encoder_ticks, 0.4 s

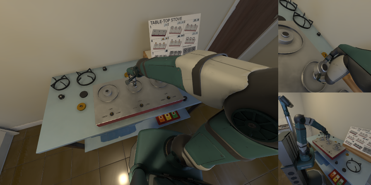R joints -37 -1 127 16 1, 413 285 153, 0 0 -100, 80 60 0, 23, tips 15 21 124, 15 73 125, 6 45 63. Torso joints 479. Base. Camera 9 183 658, 54 8 -84, 14 -99 0
1627,2040,3496,2235,2054,23,15,21,124,15,73,125,6,45,63,479,0,0,2048

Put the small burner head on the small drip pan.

1649,2077,3517,2179,2046,8,16,32,122,16,62,123,6,46,63,479,0,0,2048
